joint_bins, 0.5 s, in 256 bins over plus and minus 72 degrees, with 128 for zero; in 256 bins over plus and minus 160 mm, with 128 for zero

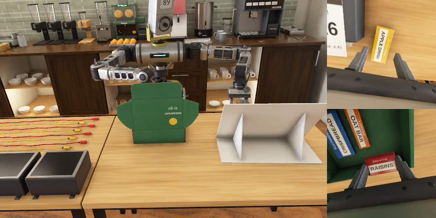R joints 86 23 -86 91 -93 93 -112, 459 -61 104, 0 0 -100, -1 -100 0, 59. L joints 72 82 -76 105 84 -80 17, 410 421 80, 13 -1 -99, -10 -99 0, 59. Torso joints 363. Base. Camera 1588 48 702, -89 -2 -46, 0 100 -4

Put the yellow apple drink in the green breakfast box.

116 127 120 125 117 115 127 114 117 125 123 125 122 143 129 137 128 128 128 128
